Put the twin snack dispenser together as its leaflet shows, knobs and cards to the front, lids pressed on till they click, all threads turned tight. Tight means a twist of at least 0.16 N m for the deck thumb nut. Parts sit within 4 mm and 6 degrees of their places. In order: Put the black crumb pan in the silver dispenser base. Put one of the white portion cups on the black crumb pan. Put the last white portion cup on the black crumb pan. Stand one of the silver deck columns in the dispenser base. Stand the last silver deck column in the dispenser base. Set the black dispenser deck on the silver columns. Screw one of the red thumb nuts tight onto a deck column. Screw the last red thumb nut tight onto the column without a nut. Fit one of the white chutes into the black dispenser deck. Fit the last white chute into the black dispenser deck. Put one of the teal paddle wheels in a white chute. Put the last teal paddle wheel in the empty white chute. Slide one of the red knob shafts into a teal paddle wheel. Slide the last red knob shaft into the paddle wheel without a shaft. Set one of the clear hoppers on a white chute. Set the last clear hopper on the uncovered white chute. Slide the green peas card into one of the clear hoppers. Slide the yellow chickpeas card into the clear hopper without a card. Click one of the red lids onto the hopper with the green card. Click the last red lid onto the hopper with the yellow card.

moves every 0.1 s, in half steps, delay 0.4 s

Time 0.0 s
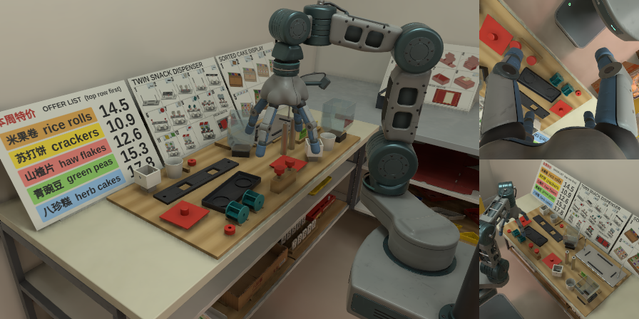C527 R528595472500600500442500419160t500407658i593500658m500593658r407500658e597539469

hold
R500494500
R500480500e500482500
R500464500e500464500
R500450500e500454500
R500448500e502454500
R500456500e500454500
R500470500e498466500
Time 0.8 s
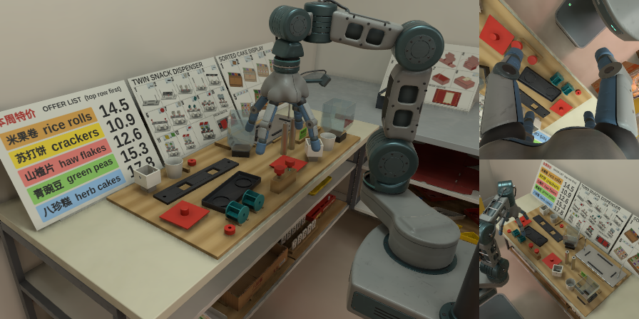C527 R528591472500600500442500419160t500407658i593500658m500593658r407500658e597535469

hold
hold
hold
hold
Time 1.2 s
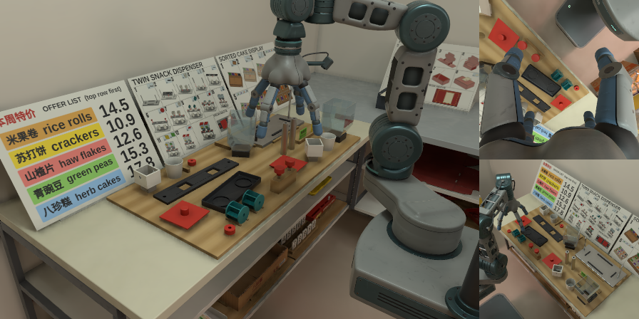C527 R528582472500600500442500419160t500407658i593500658m500593658r407500658e597526469

hold
B496500495
B488500485
B477501471
R504498499 B467501458
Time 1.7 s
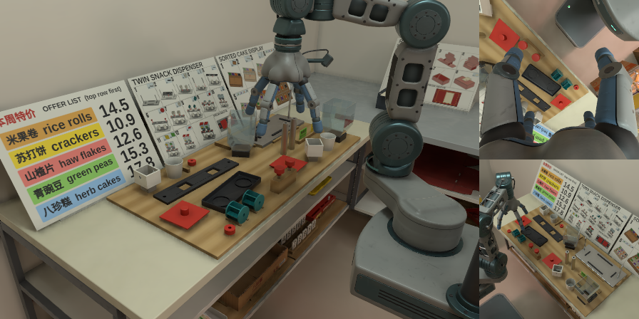C527 R528582472500600500442500419160t500407658i593500658m500593658r407500658e597526469

B458502448
B450503439
R502498500 B445503432
B442504430
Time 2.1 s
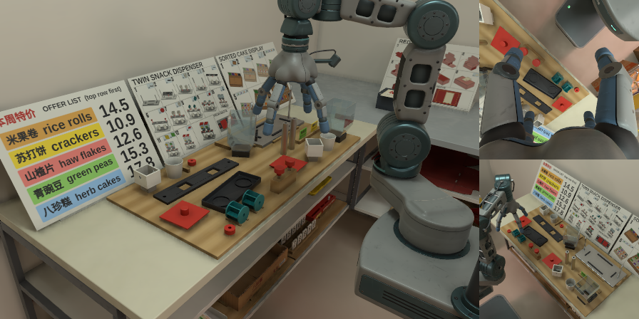C527 R537582474500600500437500422160t500407658i593500658m500593658r407500658e609526465

R500500500 B440504428
B441504429
R500498498 B444504433
B449503439
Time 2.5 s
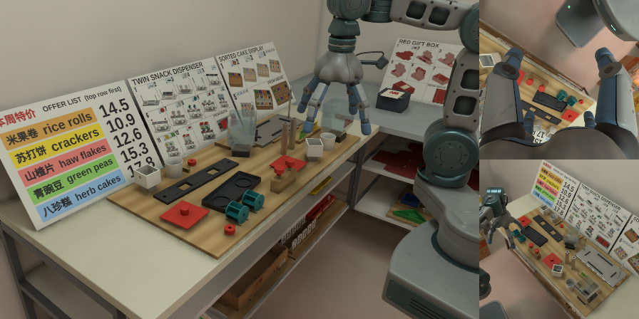C527 R567582474500600500423500436160t500407658i593500658m500593658r407500658e636526450

B457502449
B465502459
B475501470
R498500500 B486501484
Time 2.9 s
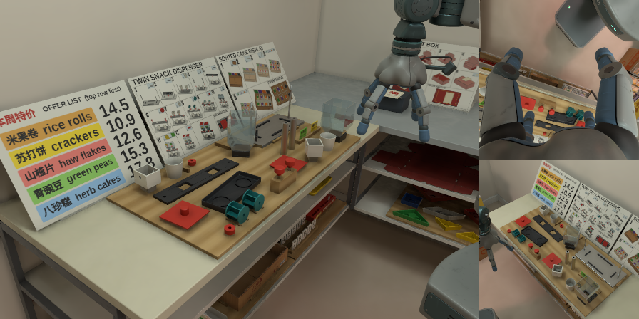C527 R600582467500600500411500454160t500407658i593500658m500593658r407500658e661526430

R494502501 B497501494
B508500493
B519500484
B529500473
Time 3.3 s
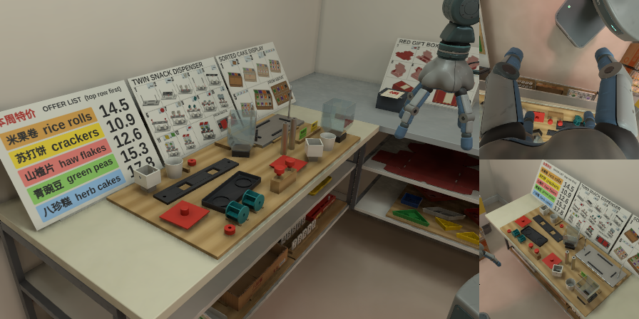C527 R616582460500600500406500465160t500407658i593500658m500593658r407500658e671526418

R501502504 B539499465
B548498457
B554498453
R502502502 B559497451
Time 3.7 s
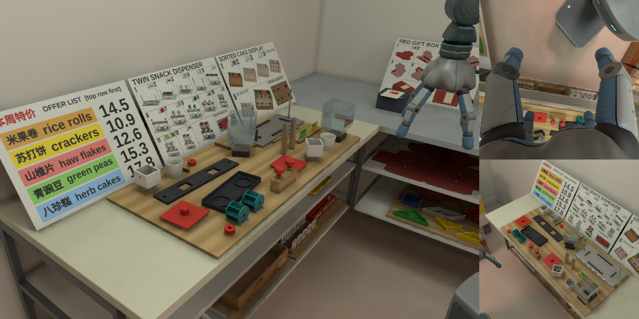C527 R616582466500600500405500468160t500407658i593500658m500593658r407500658e670526425

B563497448
B565497447
B565497447
B563497448
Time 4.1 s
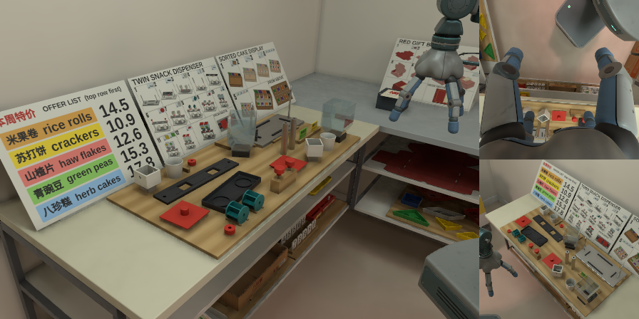C527 R623582492500600500402500480160t500407658i593500658m500593658r407500658e671526446

B559497453
B553497458
B545498464
B537498472
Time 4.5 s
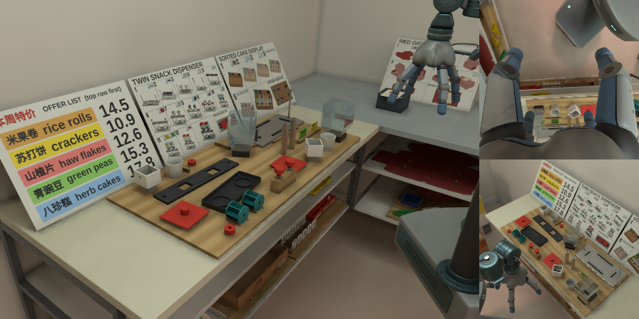C527 R636582525500600500400500496160t500407658i593500658m500593658r407500658e676526471

B527499480
B517499489
hold
B502499505
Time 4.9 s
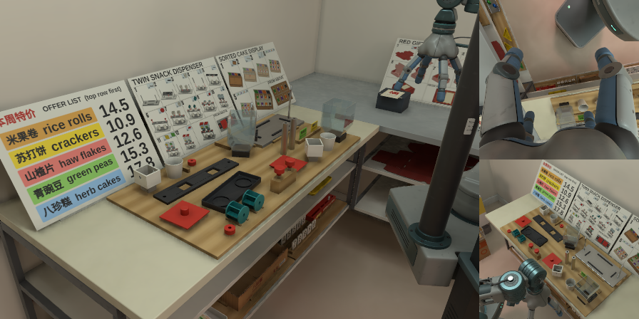C527 R650582548500600500400500509160t500407658i593500658m500593658r407500658e682526488

B503499514
R498498502 B507499524
B510500534
B512500542
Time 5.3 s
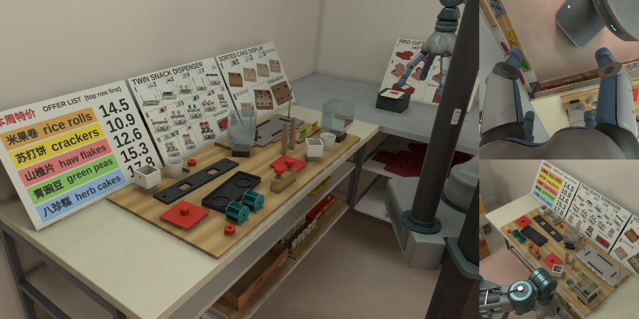C527 R654582554500600500401500512160t500407658i593500658m500593658r407500658e683526492

R498500500 B514500550
B517500556
B519501564
B520501571
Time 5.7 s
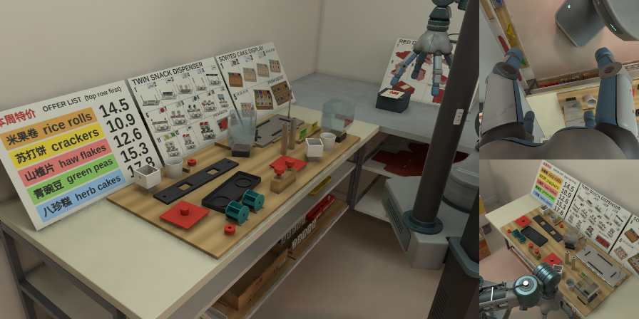C527 R645582557500600500400500504160t500407658i593500658m500593658r407500658e679526499

B522501575
B523501578
B524502582
R498500500 B524502584
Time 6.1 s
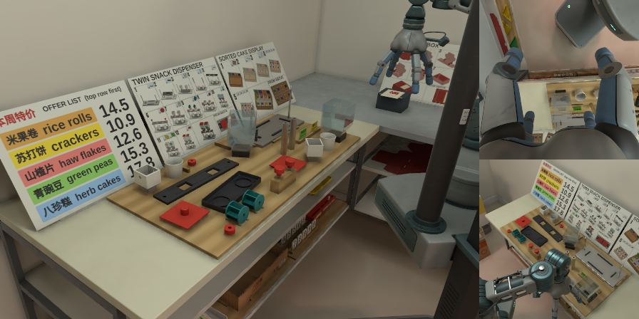C527 R627582562500600500401500486160t500407658i593500658m500593658r407500658e670526511

B524502583
B524502582
B524502581
B523502577
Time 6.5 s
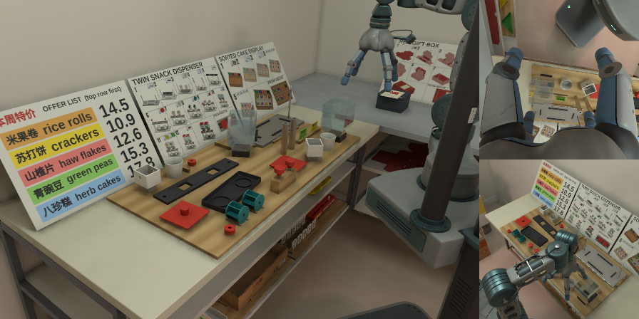C527 R601582563500600500407500464160t500407658i593500658m500593658r407500658e654526524

B522502572
B520502567
B519501561
B517501553
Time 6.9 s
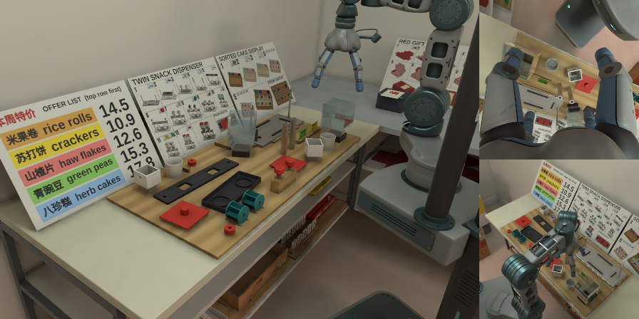C527 R575582558500600500419500442160t500407658i593500658m500593658r407500658e636526533

R502500500 B514501546
B511501538
B509501528
B506501519
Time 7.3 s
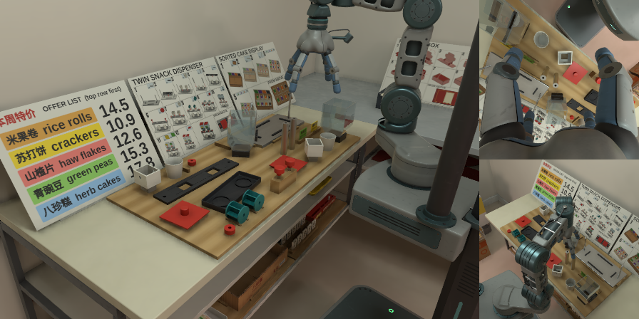C527 R555582550500600500432500427160t500407658i593500658m500593658r407500658e621526537

B503501510
R502498500
hold
hold
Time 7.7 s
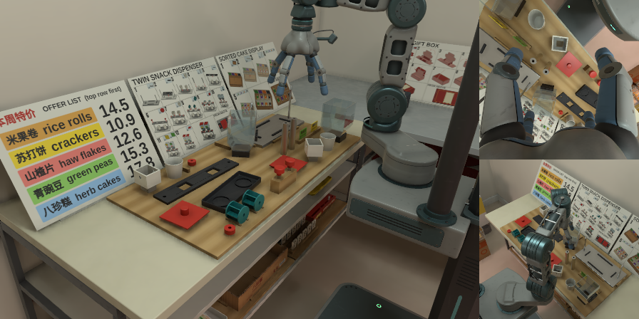C527 R545582543500600500440500420160t500407658i593500658m500593658r407500658e613526538

hold
R486502487500502500500t500504500i496500500m500496500r504500500e492502470 B500500500
R475508472500504500500t500512500i488500500m500488500r512500500e481508437
R468512467500504500500t500512500e472512412
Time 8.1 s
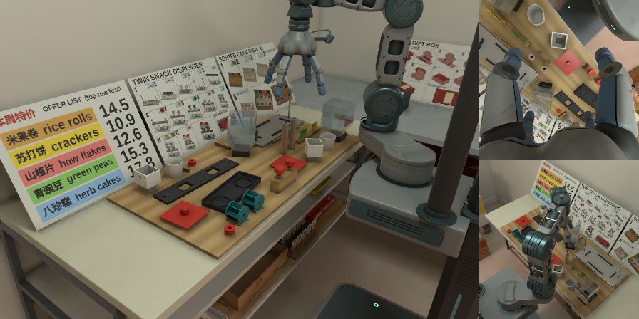C527 R544582543500600500441500419160t500407658i593500658m500593658r407500658e613526538

R477510473502506500500t500511499i489500499m500489499r511500499e471514398
R485508476502508500500t500501500i498500500m500498500r502500500e475514398
R487508475502506498500t500513501i480500502m500480502r520500502e478510413
R491504476502506498500t500502500i498500500m500498500r502500500e481504445
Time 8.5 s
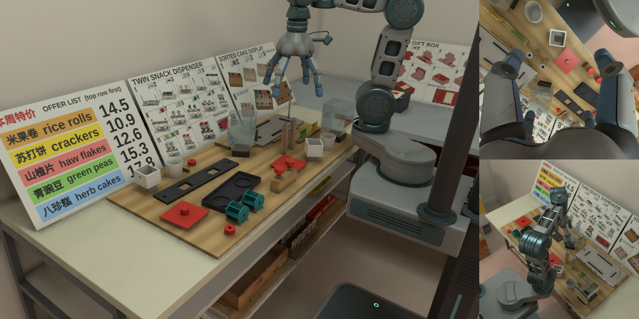C527 R540584539500600500439499420152t500415658i586500658m500586658r414500658e609527528

R490506479500508500500t500517501i476500501m500476501r524500501e489500475
R485516482500508500500t500497499i505500498m500505498r495500498e491498494
R475526474500510500500e485496495
R454546447500520500500e470494487
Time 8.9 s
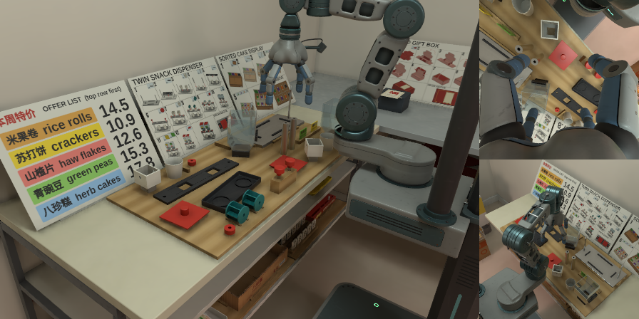C527 R536587534500600500436500423128t500426658i573500659m500573659r427500659e604529511

R436566427500530500500
R428576417500534500500
R428576415502536502500i501500500m500501500r499500500
R430574415502536502500
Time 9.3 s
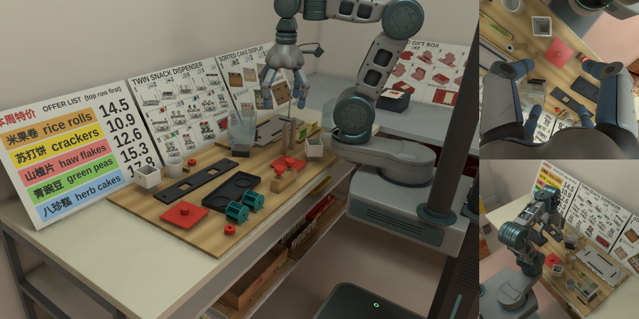C527 R532591529500600500430500429128t500426658i572500658m500572658r428500658e600528509

R430576415500536502500
R430578417498534502500
R433578422500530502500
R443576432499524504500
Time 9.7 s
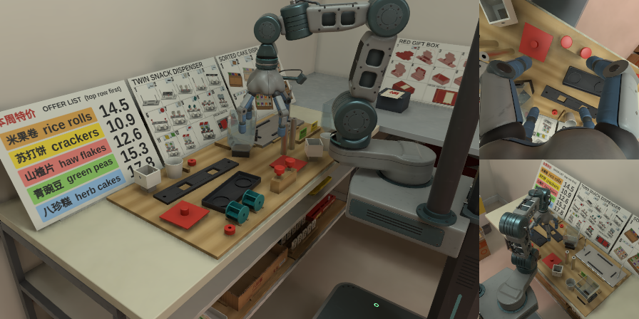C527 R517607511501600501414501448132t500424657i576500657m500576657r424500657e585526504

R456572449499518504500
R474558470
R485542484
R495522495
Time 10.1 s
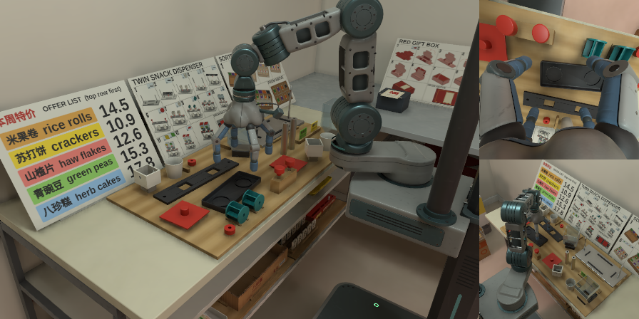C527 R503624494502600501405502470133t500424657i576500657m500576657r424500657e565528496

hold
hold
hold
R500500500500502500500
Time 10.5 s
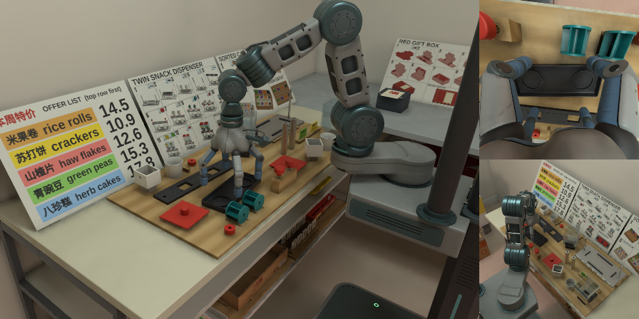C527 R498635488501600501403501476133t500424657i576500657m500576657r424500657e558530494

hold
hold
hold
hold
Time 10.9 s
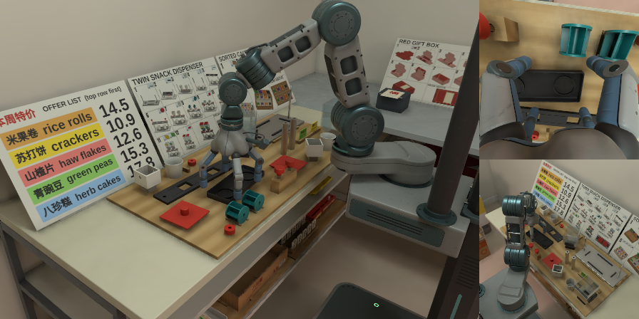C527 R498635488500600500403500476133t500424657i576500657m500576657r424500657e558530494

R501488516
R501480533
R501492541498502500500
R501512535
R500516520
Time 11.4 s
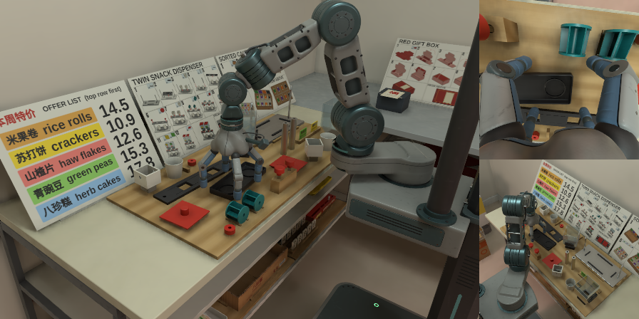C527 R498634489500600501403500476133t500424657i576500657m500576657r424500657e558530494

hold
hold
hold
hold
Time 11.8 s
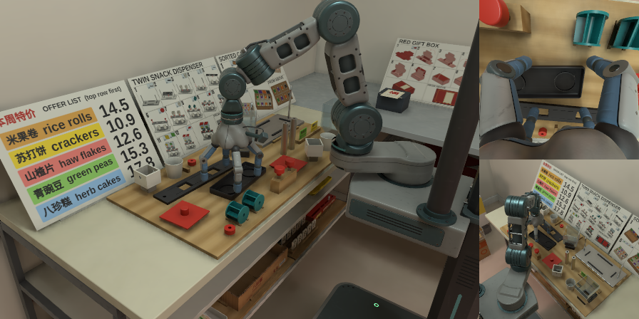C527 R498635496500600500403500477133t500424657i576500657m500576657r424500657e558530498

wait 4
R500514500
R500528500
R500532500
R502526500
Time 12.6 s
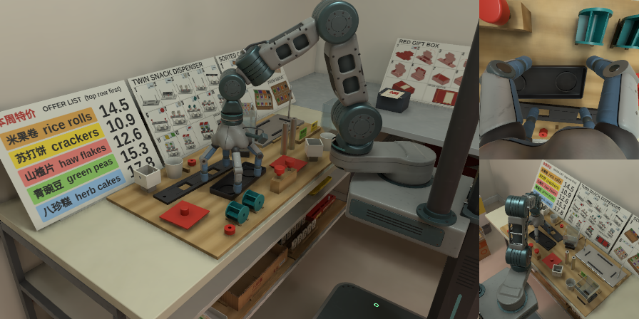C527 R498635496500600500403500477133t500424657i576500657m500576657r424500657e558530498

R502514500
hold
hold
hold
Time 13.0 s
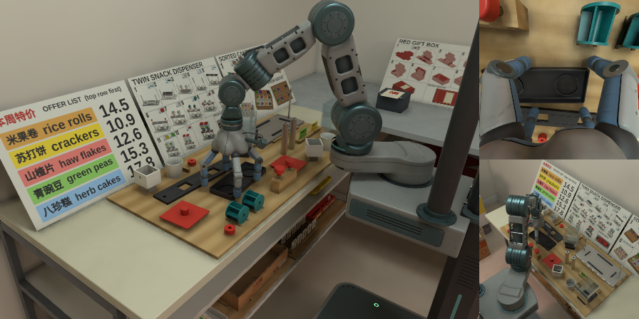C527 R498640496501600500403501477133t500424657i576500657m500576657r424500657e555531498

Rt500512500i488500500m500488500r512500500
hold
Rt500511500i488500500m500488500r512500500
Rt500504501i492500501m500492501r508500501
Rt500513500i479500500m500478500r522500500
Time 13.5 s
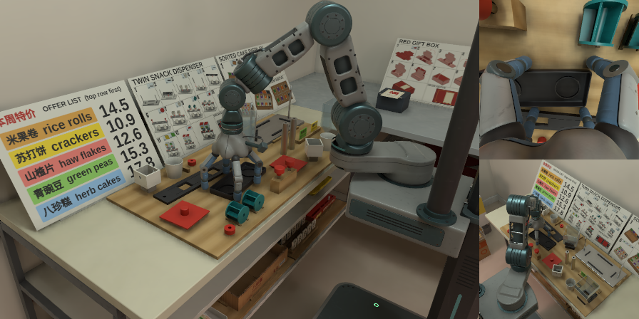C527 R498641496500600500403500477128t500427657i574500657m500574657r426500657e555531498

Rt500523498i465500496m500464496r536500496
Rt500524497i464500495m500464495r537500495
hold
Rt500522498
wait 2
R500478500
R500452502
R500424502
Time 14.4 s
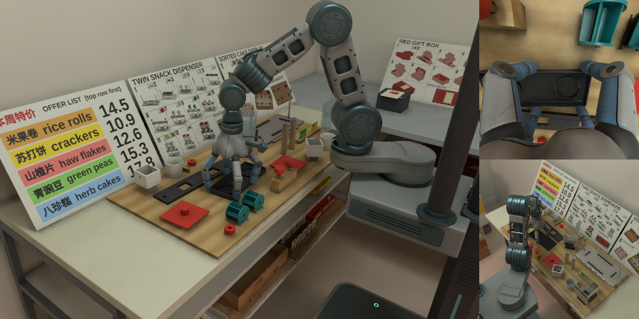C527 R498641496500600500403500477112t500435657i565500658m500566658r434500658e555531498

R501404504500502500500
R503386507
R505378513500502500500
R508378528
